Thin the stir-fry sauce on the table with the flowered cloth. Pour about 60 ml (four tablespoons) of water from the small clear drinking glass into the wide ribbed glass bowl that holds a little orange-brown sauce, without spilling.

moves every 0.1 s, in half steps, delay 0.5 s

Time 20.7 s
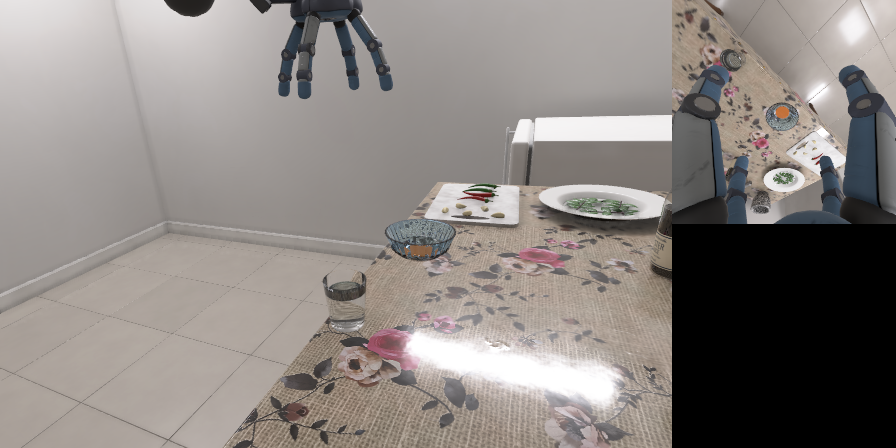C521 R498503412500600500543500590150t500414647i586500647m500586647r414500647e441461441

hold
R501502496500498500500t500504500i496500500m500496500r504500500
R502504490498496498500t500507500i493500500m500493500r507500500
R503506476497492495500t500510500i490500500m500490500r510500500
R503512462495486493500t500510500i490500500m500490500r510500500
R507516444492478490500t500508500i490500500m500490500r510500500
R507520432490474488500t500506500i490500500m500490500r510500500
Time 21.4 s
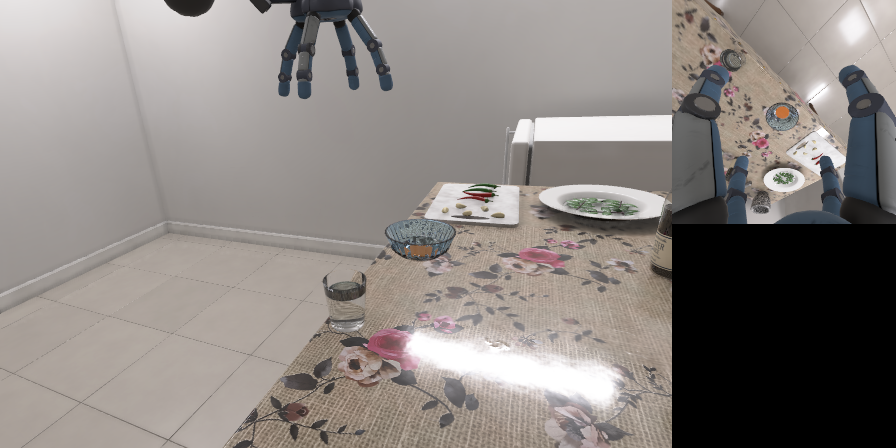C521 R498503412500600500543500590150t500414647i585500647m500585647r415500647e441461441

R504520425486472487500t500505500i489500500m500489500r511500500
R501520423484470487500t500506500i489500500m500489500r511500500
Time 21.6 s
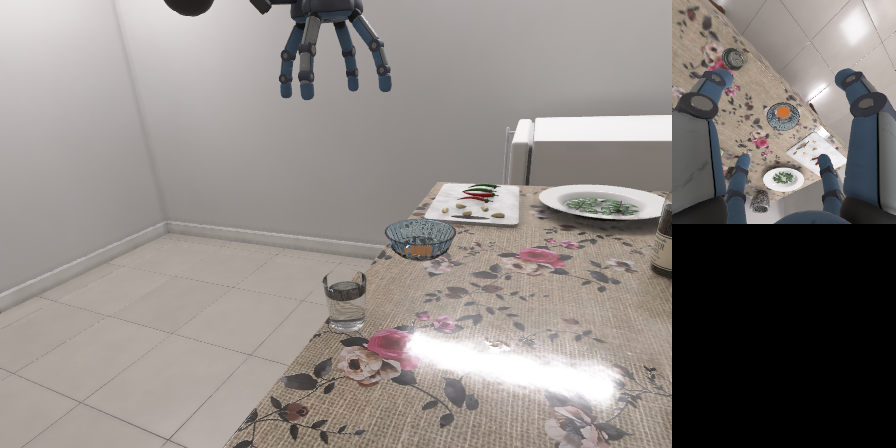C521 R499504411501600499541500591144t500420647i580500647m500580647r420500647e441461441

R497518424484470489500t500507500i489500500m500489500r511500500
R493518421482472490500t500508500i489500500m500489500r511500500
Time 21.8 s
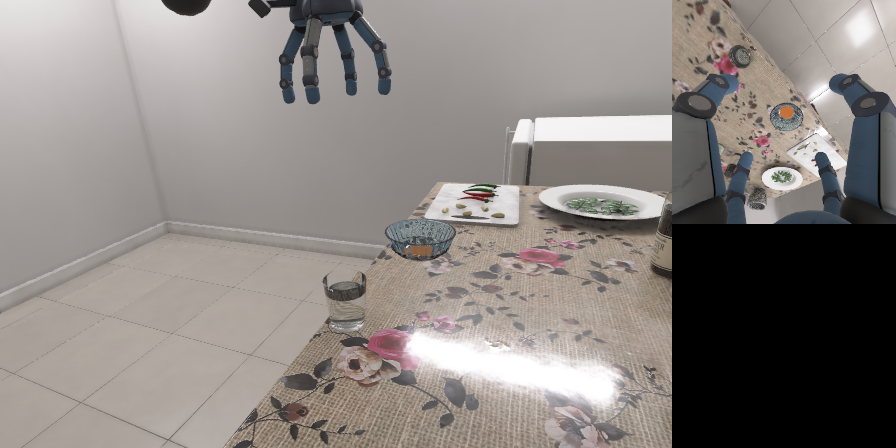C521 R499505406504600497535501594131t500427647i573500647m500573647r427500647e440461440

R492514429482476490500t500508500i490500500m500490500r510500500
R491512441485478493500t500508500i496500500m500496500r504500500
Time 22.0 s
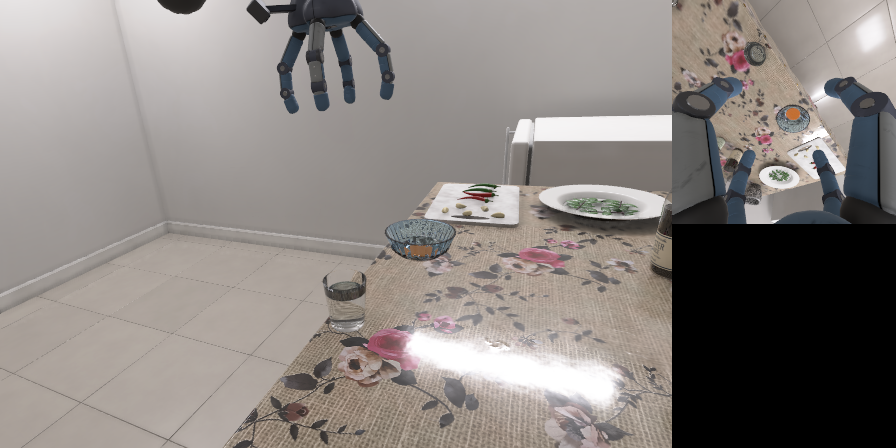C521 R500508398509599494526503597121t500430647i567500647m500567647r433500647e439460437

R494508458489484496500t500508500i496500500m500496500r504500500
R494504470493490496500t500504500i499500500m500499500r501500500
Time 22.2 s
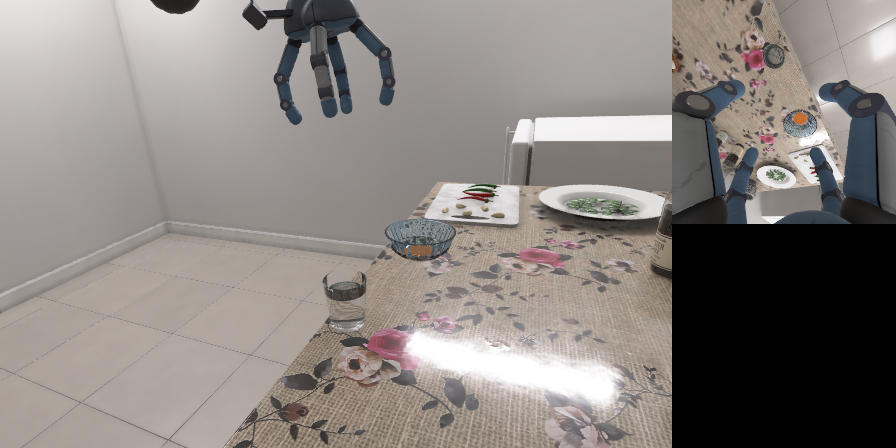C521 R500510390514598490515508599110t500434647i560500647m500560647r440500647e437461434

R495502485t500506499i485500497m500485497r515500497
R497500493498498500500t500501500i499500500m500499500r501500500
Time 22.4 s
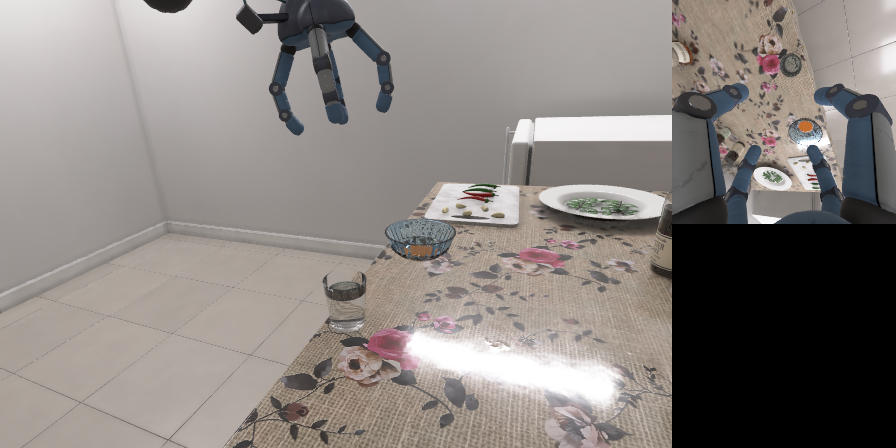C521 R499511381519597485505514599099t500439647i554500647m500554647r446500647e436460431

Rt500501500i501500500m500501500r499500500
Rt500502500i506500501m500506501r494500501
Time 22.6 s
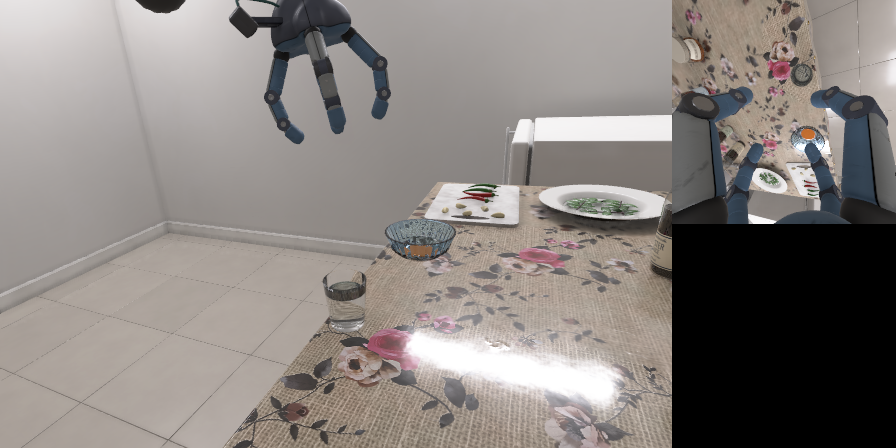C521 R499513376522596482498519598091t500444647i551500647m500551647r449500647e434461429

Rt500502500
R500504500
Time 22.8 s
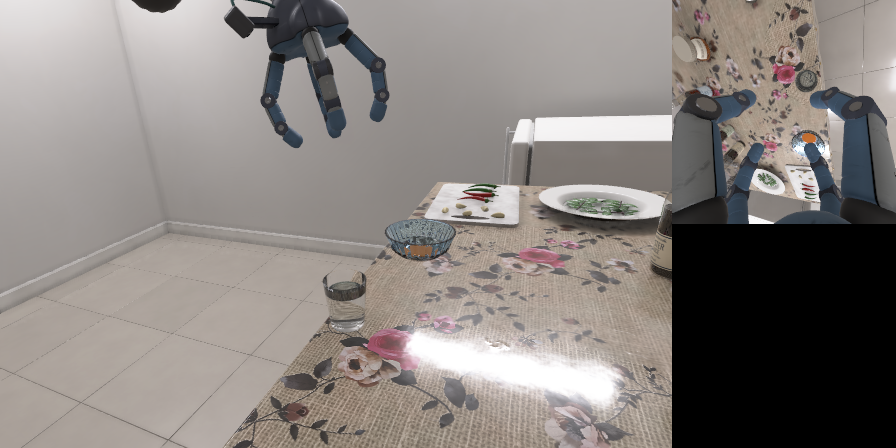C521 R498513373523595481495521598086t500447647i550500647m500550647r450500647e433461428

R500512500e503514507
R500524500e503528507
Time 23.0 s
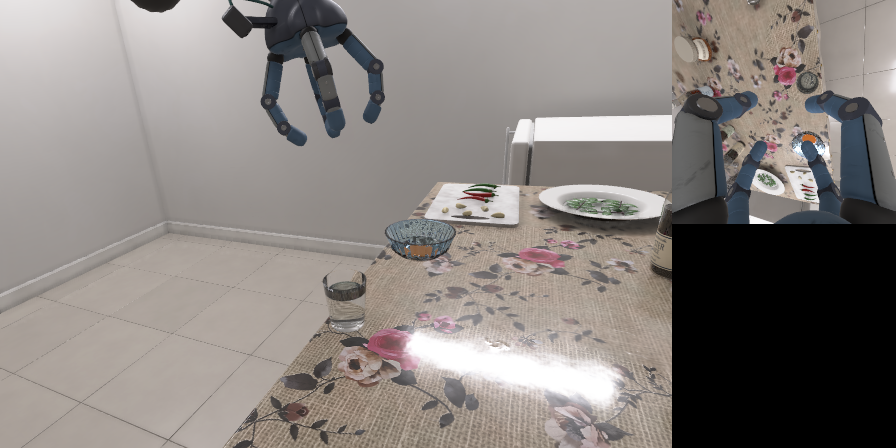C521 R498513373524595480495522597079t500449647i544500646m500544646r456500646e432460427

R500536502e502540502
R498544500e500544500
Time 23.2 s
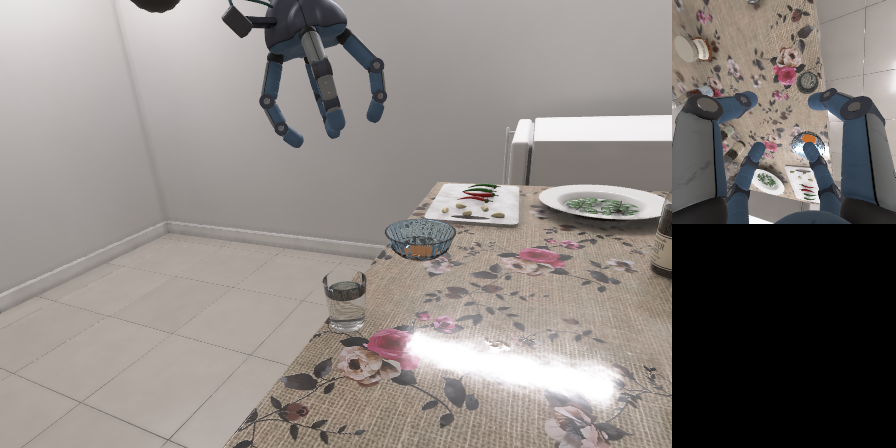C521 R498513373524595480495522597082t500450647i548500647m500548647r452500647e432461428

R500554500e500546502
R500556500e500546502
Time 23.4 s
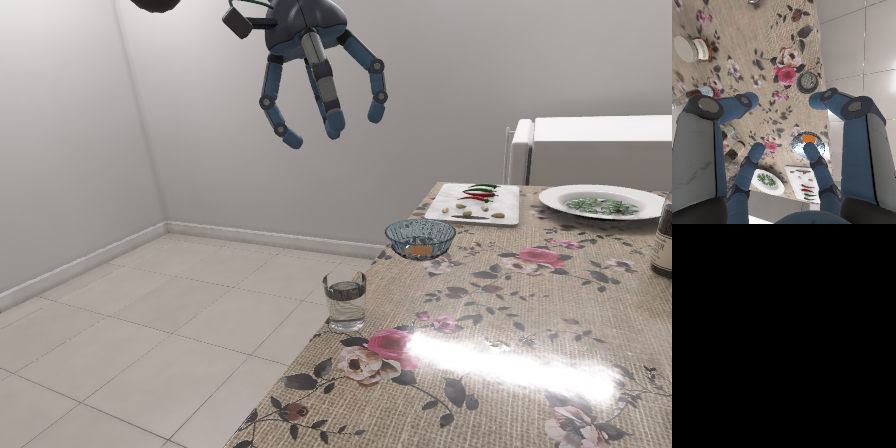C521 R498513373523595480495522598082t500451647i548500647m500548647r452500647e432461428

R500550500e500544500
R500544498e498542500
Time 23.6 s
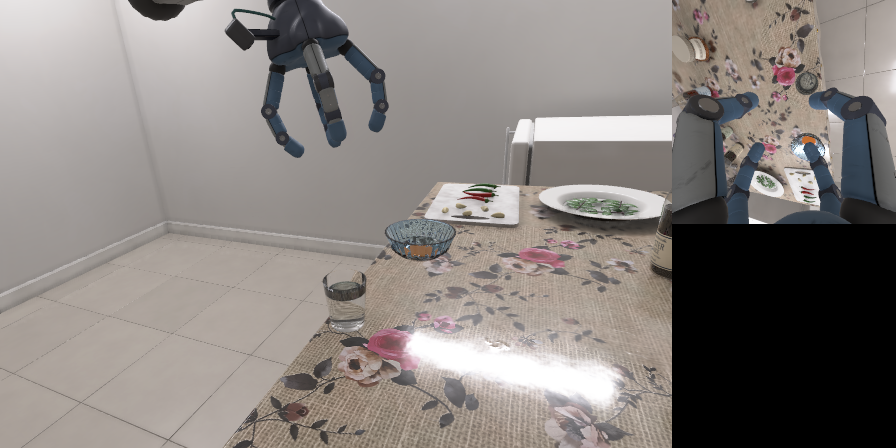C521 R498517373523595480495522597082t500451647i549500647m500549647r451500647e433463428

R500542498e500542500
R500542500e500544500
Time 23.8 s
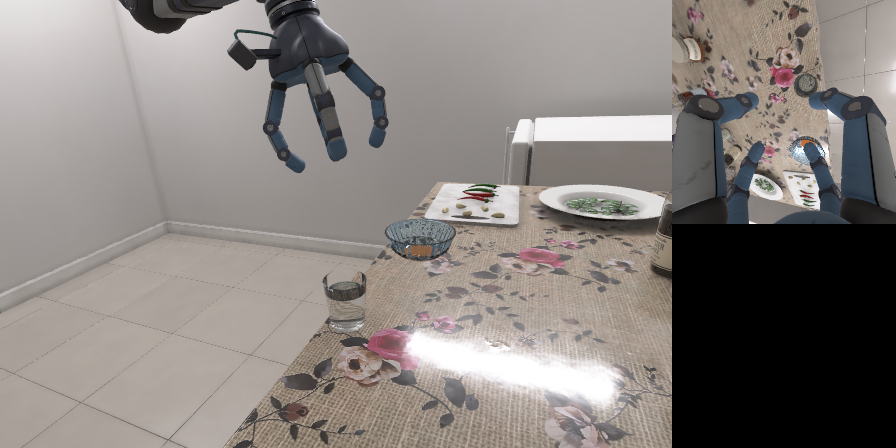C521 R498522373523595480495522597082t500451647i549500647m500549647r451500647e433468428

R500542502e500546502
R500542500e500546500
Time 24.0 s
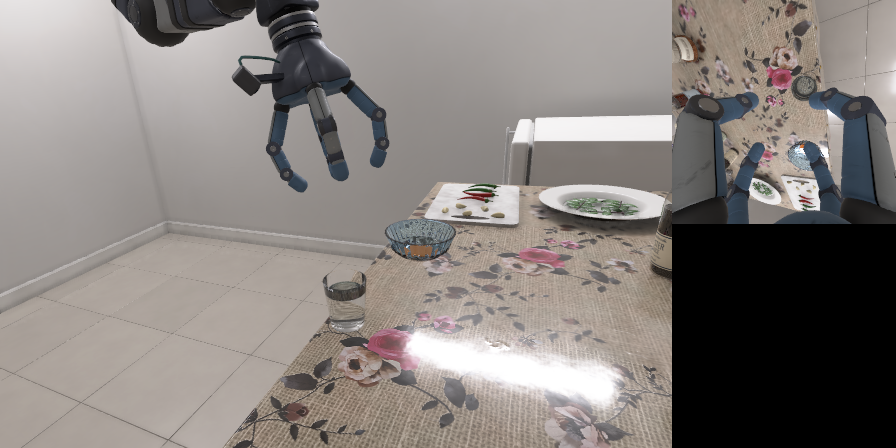C521 R498528373523595480495522597082t500451647i549500647m500549647r451500647e433473429

R500544500e500546500
R500546500e498546500
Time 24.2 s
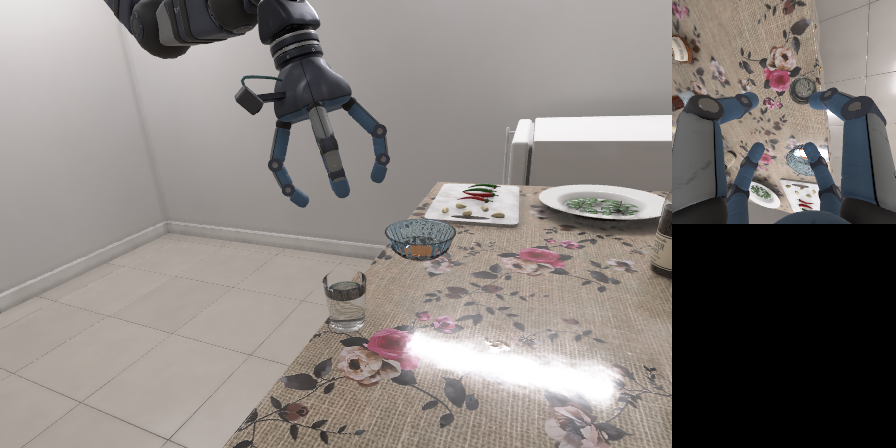C521 R498533373523595480495522597082t500451647i549500647m500549647r451500647e433477428

R500544500e498544500
R500544500e500544500
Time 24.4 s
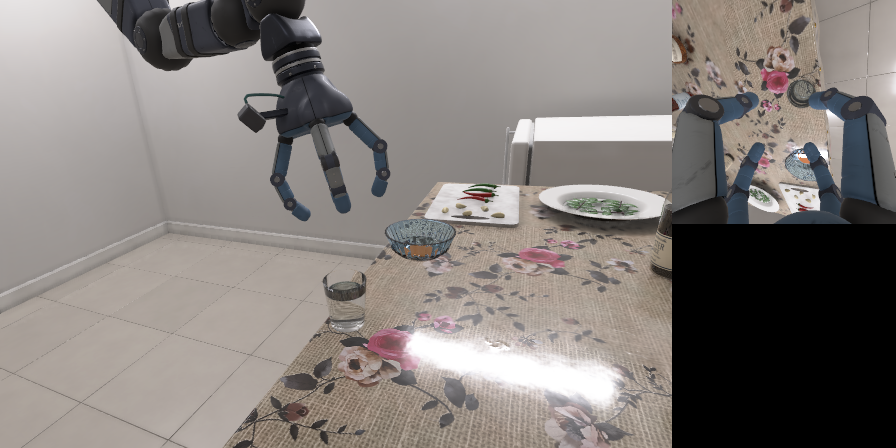C521 R498537373523595480495522597082t500451647i549500647m500549647r451500647e433482428

R500542500e500544500
R500540500e500544500
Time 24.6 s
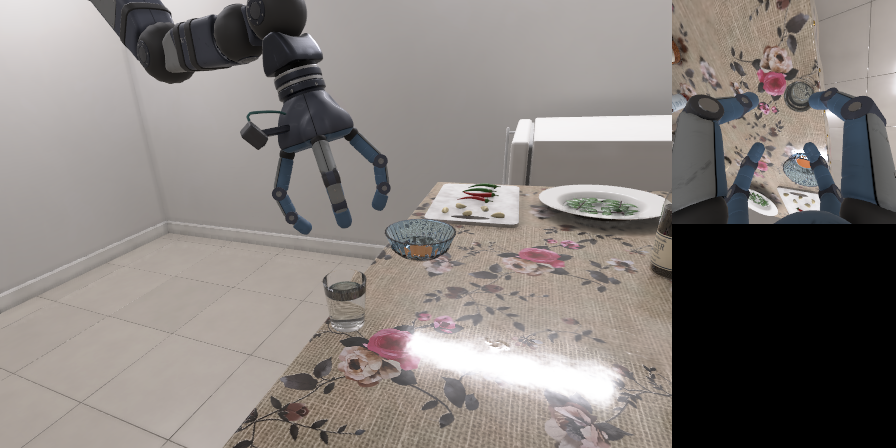C521 R498542373523595480495522597082t500451647i549500647m500549647r451500647e433487429

R500532500e500542500
R500520500e500530500
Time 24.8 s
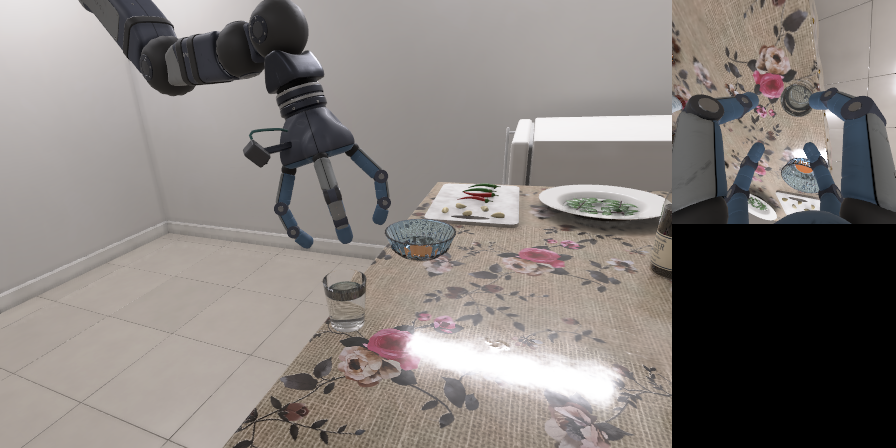C521 R498547373523595480495522598082t500451647i549500647m500549647r451500647e433492428

R500508500e500514500
hold
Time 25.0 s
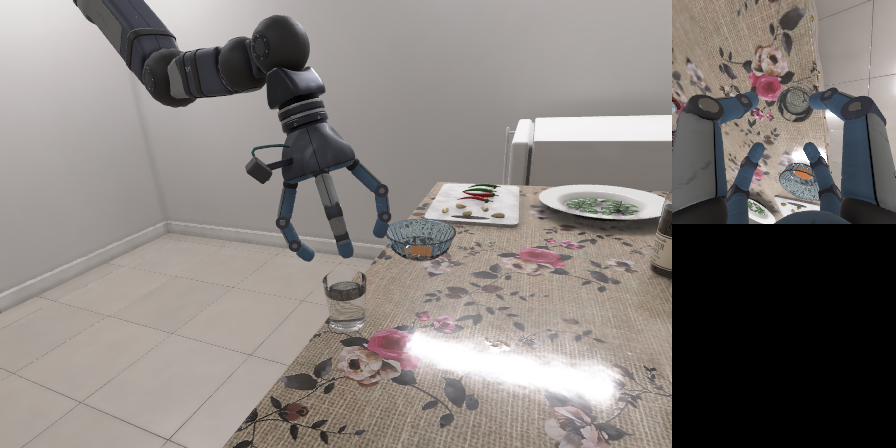C521 R498552373523595480495522597082t500451647i549500647m500549647r451500647e433497428

hold
hold
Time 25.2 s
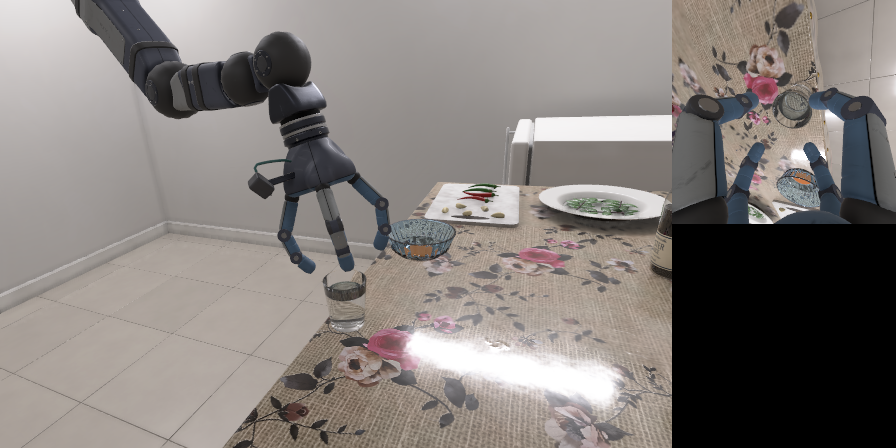C521 R498556373523595480495522597082t500451647i549500647m500549647r451500647e433501428

hold
R500510498
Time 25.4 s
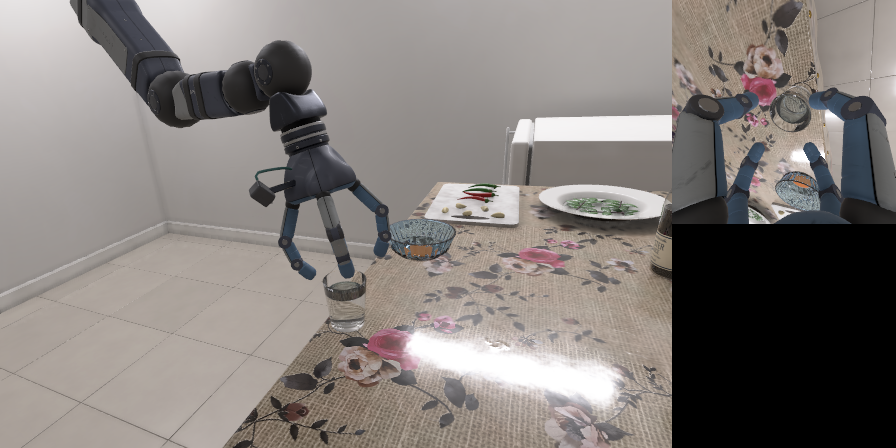C521 R498557373523595480495522597082t500451647i549500647m500549647r451500647e433505428

R498522498500502500500t500502500i498500500m500498500r502500500
R496534497t500505500i495500500m500495500r505500500
R496544497t500505500
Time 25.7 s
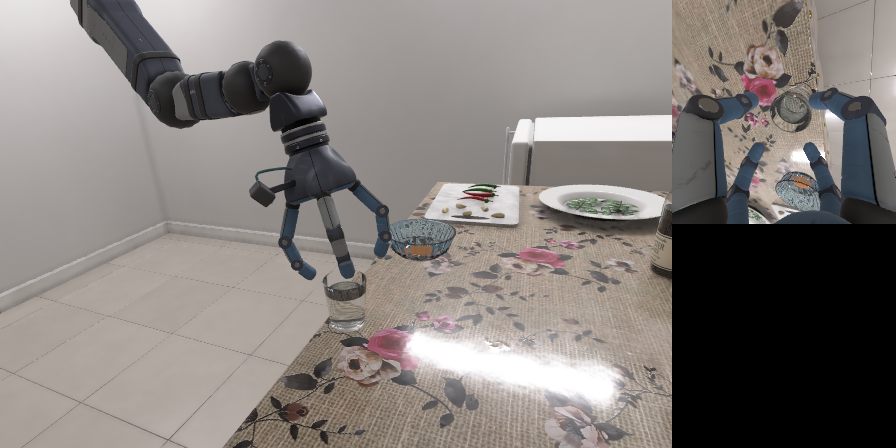C521 R498557373523595480495522597082t500451647i549500647m500549647r451500647e433505428

R498550498t500505500i495500500m500495500r505500500
R500548498t500505500i495500500m500495500r505500500
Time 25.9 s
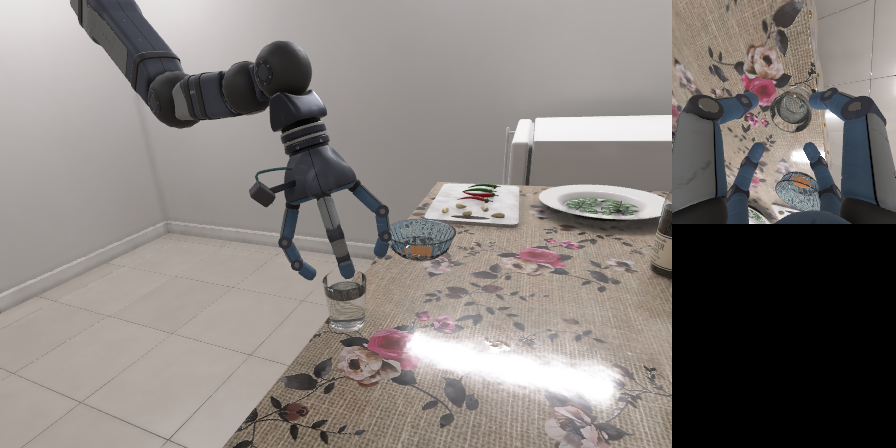C521 R498557373523595480495522597082t500451647i549500647m500549647r451500647e433505428

R500538502t500504499i494500499m500494499r506500499
R500526500t500501500i499500500m500499500r501500500
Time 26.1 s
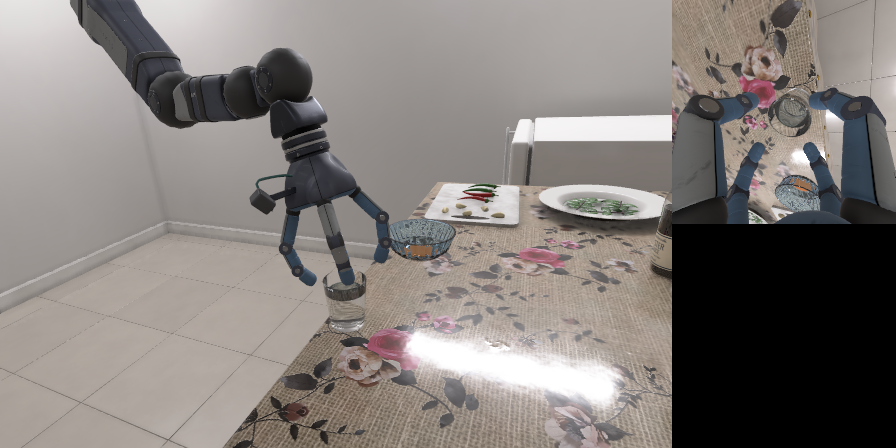C521 R498560372523595480496522598080t500452647i548500647m500548647r452500647e433505428

R500514500t500502499i497500499m500497499r503500499
Rt500501500i500500501m500500501r500500501
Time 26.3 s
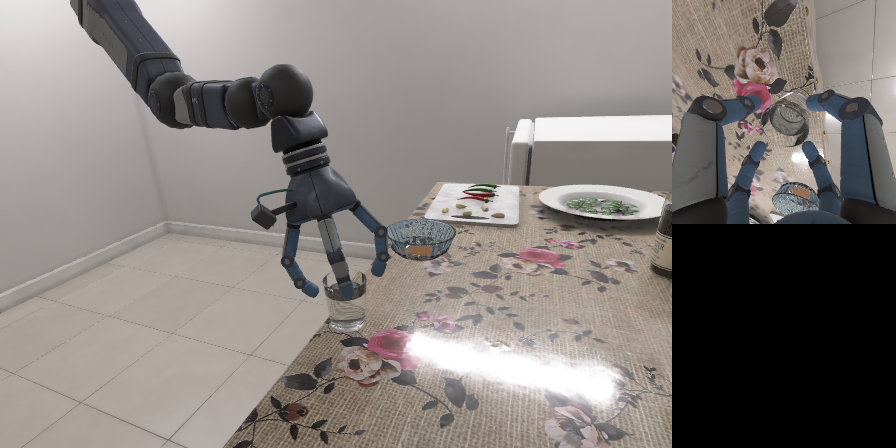C521 R498565372523595480496522598073t500455647i545500647m500545647r455500647e433506429

R500500500i500500501m500500501r500500501
Rt500502500i498500500m500498500r503500500
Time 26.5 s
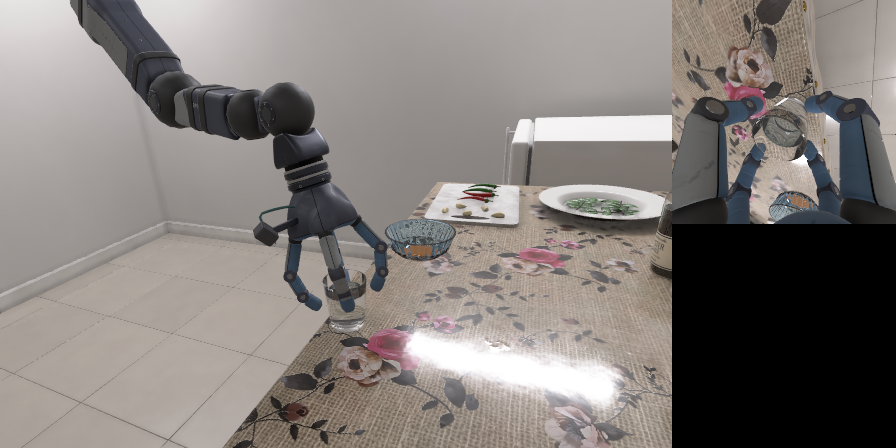C521 R498570372523595480496522598068t500458647i542500647m500542647r458500647e433505428

Rt500504501i494500500m500494500r506500500
Rt500504500
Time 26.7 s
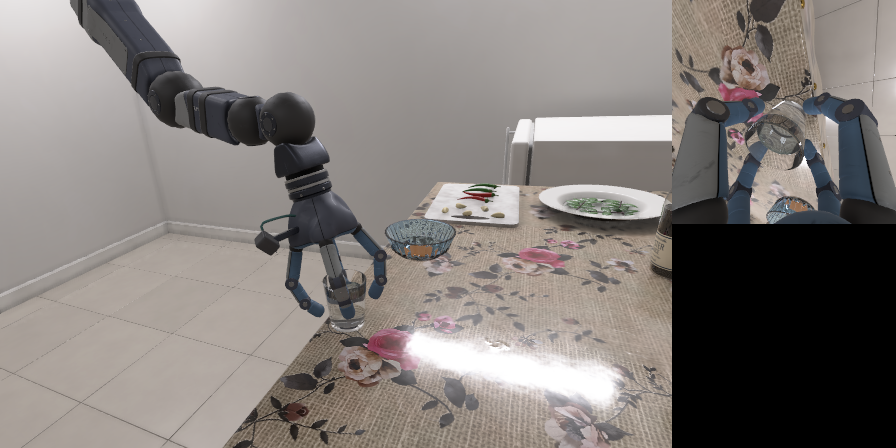C521 R498572372523595480496522598065t500459646i540500646m500540646r460500646e433505428

Rt500505500i494500500m500495500r506500500
Rt500505500i494500500m500494500r506500500
Rt500499500i494500500m500494500r506500500
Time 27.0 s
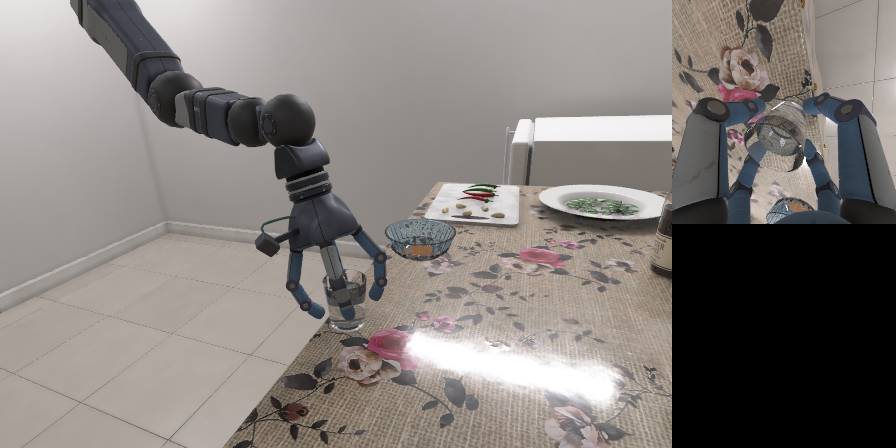C521 R498573372523595480496522598064t500460646i540500647m500540647r460500647e433505428

Rt500502500i496500499m500496499r504500499
Rt500507497i490500496m500491496r510500496
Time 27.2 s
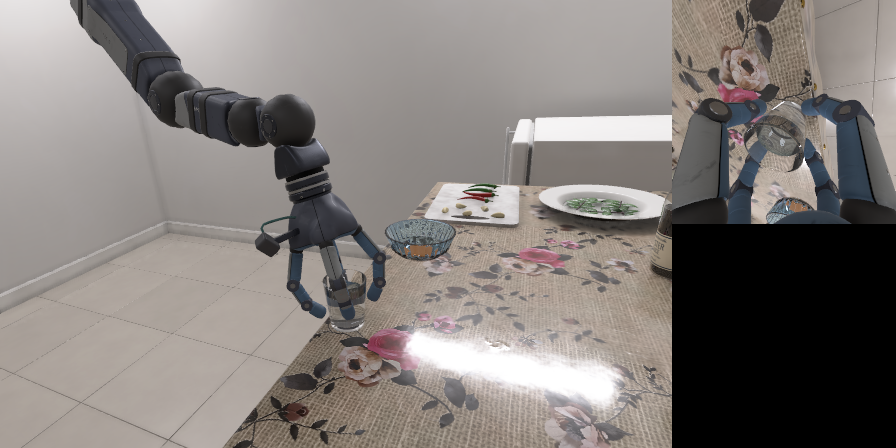C521 R498573372523595480496522598058t500463647i537500647m500537647r464500647e433505428

Rt500512496i485501494m500486494r516500494
Rt500512496i483500493m500485494r517500493
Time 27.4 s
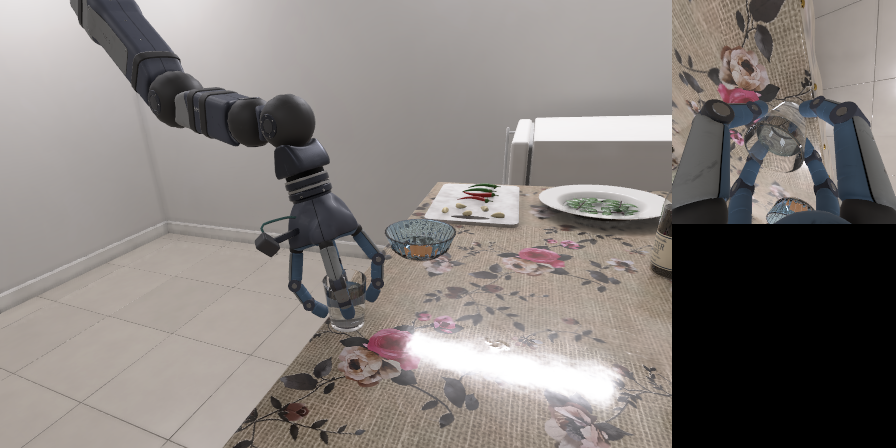C521 R498573372523595480496522598053t500465647i534500647m500534647r466500647e433505428

hold
hold
R500490500r516499494
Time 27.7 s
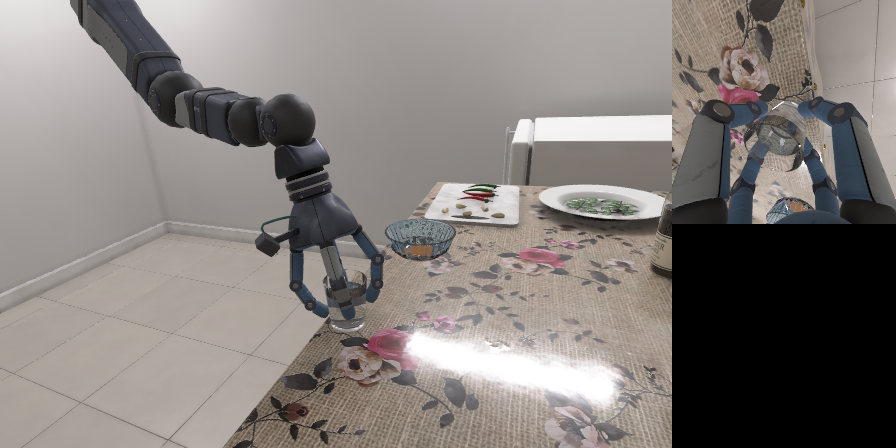C521 R498573372523595480496522598052t500464647i533500647m500532647r467500648e433505428

R500480500498500498500i484501494
R506466503496498497500
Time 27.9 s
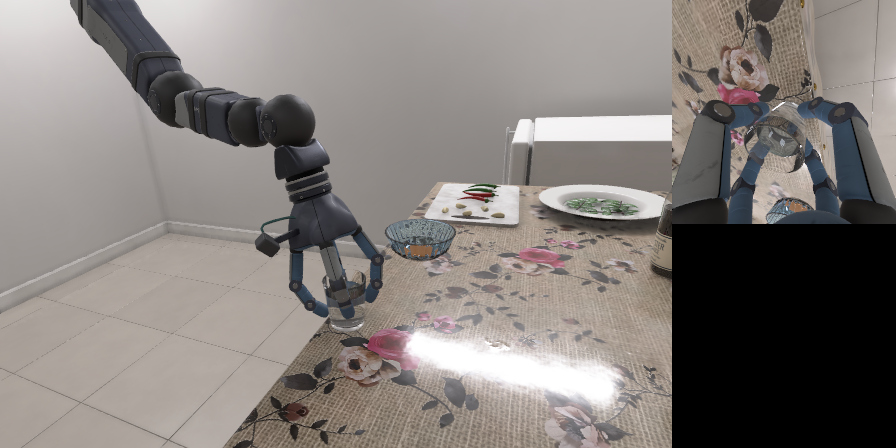C521 R498573372523595480496522598050t500466646i532500647m500532646r468500647e433505428

R508458510496498497500
R519452518495496495500
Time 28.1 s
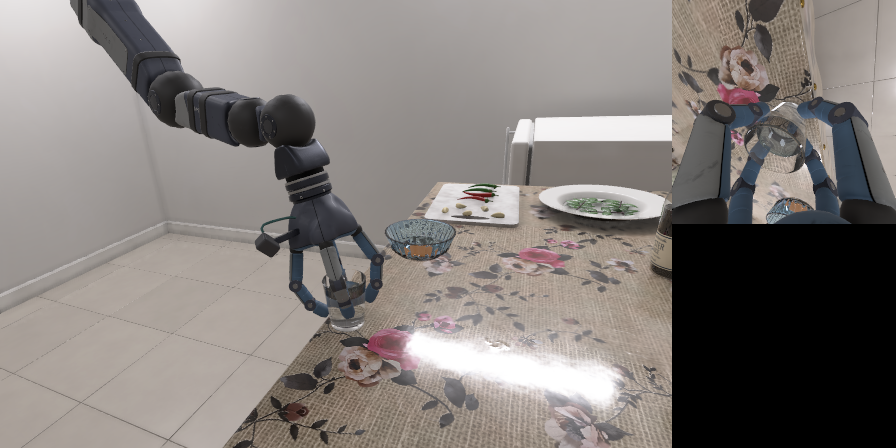C521 R498573372523595480496522598049t500466646i532500647m500532646r468500646e433505428

R528452526495492493500
R536458536494490491500
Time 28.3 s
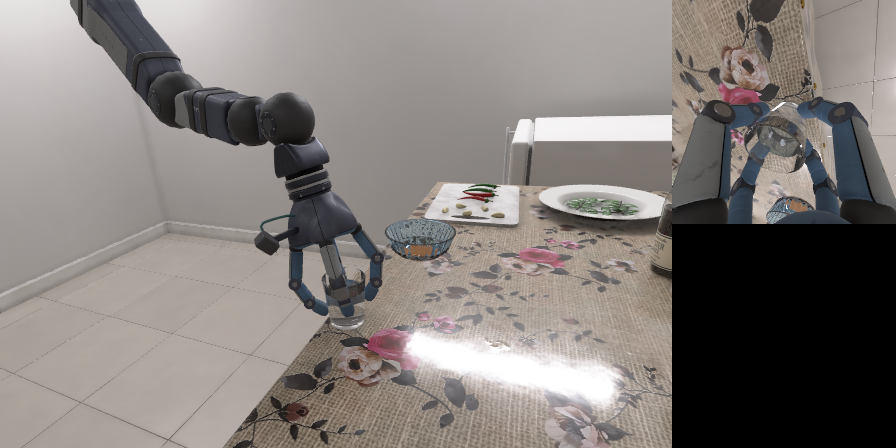C521 R498572372523595480496522597049t500466646i532500647m500532646r468500646e433505428

R541466541492488490500
R545480550492488488500
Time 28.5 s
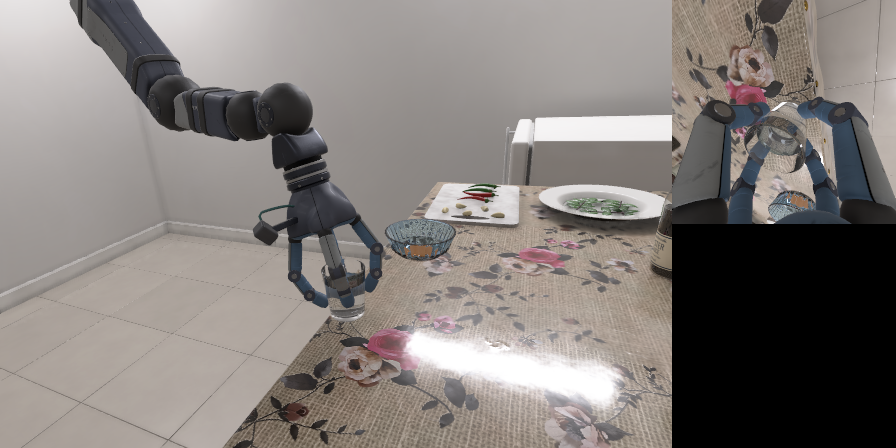C521 R498568373525595479495523597049t500466646i532500647m500532646r468500646e432507429

R551490553492486488500
R554496555492486486500
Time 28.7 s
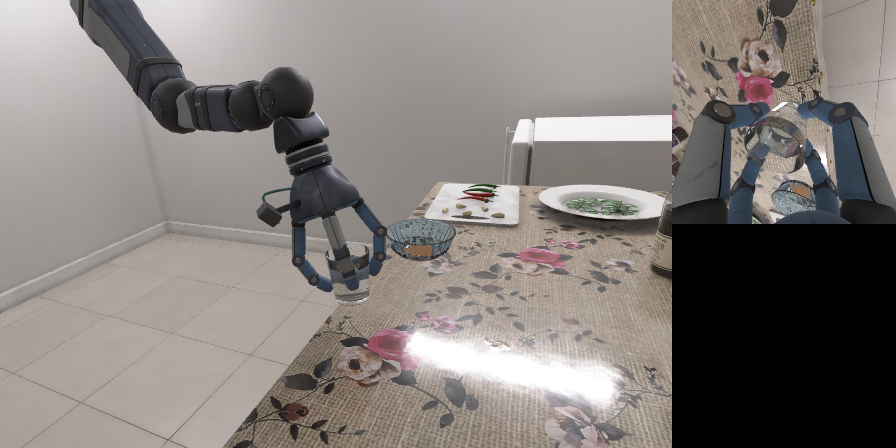C521 R500563375527594477494525597049t500466646i532500647m500532646r468500646e432508431

R560498559491484486500
R559500561491484486500
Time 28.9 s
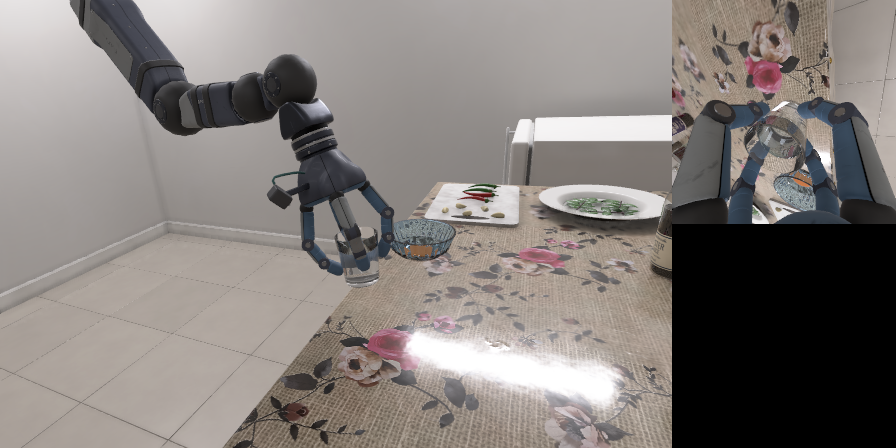C521 R504558379531592476491528596049t500466646i532500647m500532646r468500646e432509433

R561500561492484486500
R559500561495486485500r516498495
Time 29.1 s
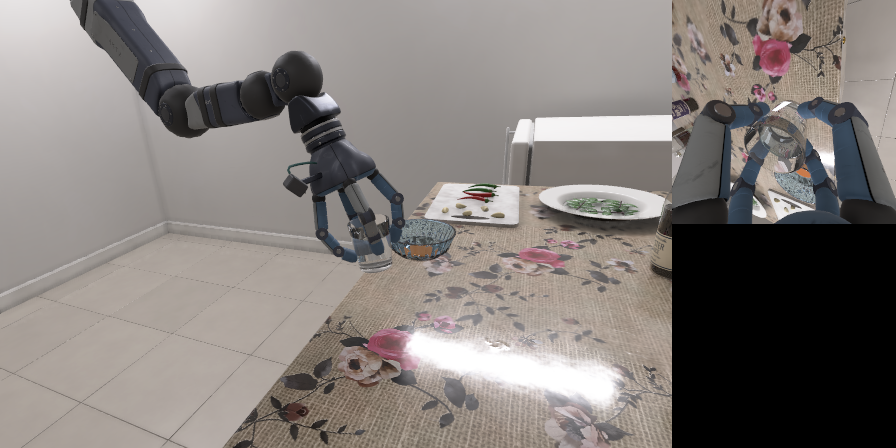C521 R510557384536590475488531594049t500466646i532500647m500532646r468500646e432511437

R558500558495486485500
R556502558494486487500
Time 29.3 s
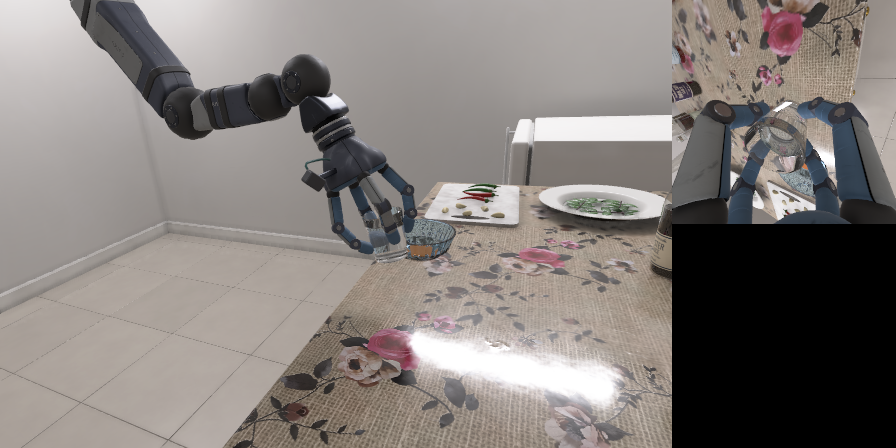C521 R516556390542587474484535593049t500466646i532500647m500532646r468500646e433512440

R555500554494486489500
R550500548496488491500
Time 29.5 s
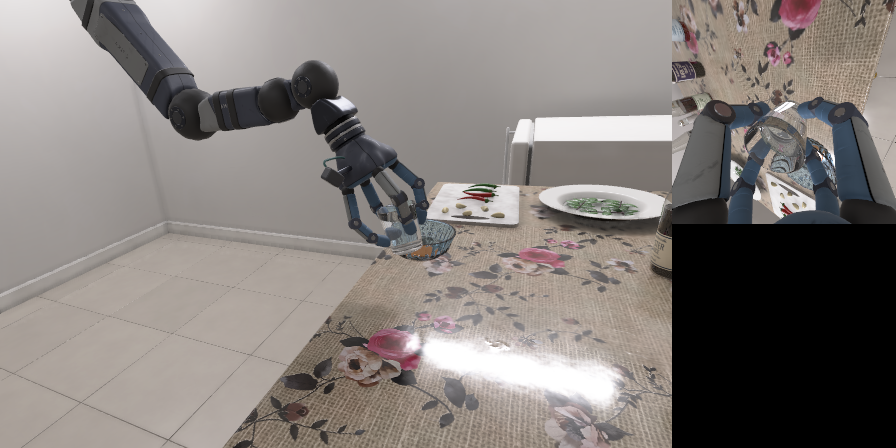C521 R522556396548584474481539590049t500466646i532500647m500532646r468500646e434513443

R543500543498490491500
R536502536499492494500
